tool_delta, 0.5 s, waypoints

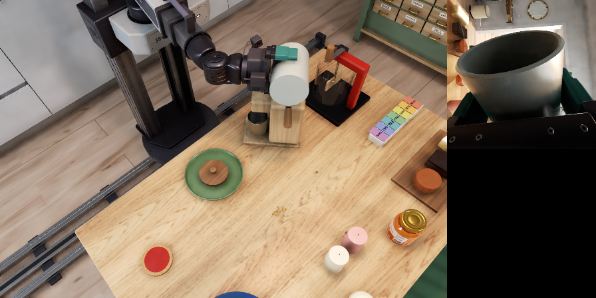R 117 593 611, 99 0 -16, 2 -99 12, 90. Camera 954, -7 83 55, 100 8 0

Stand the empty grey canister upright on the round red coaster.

R418490439499494569490
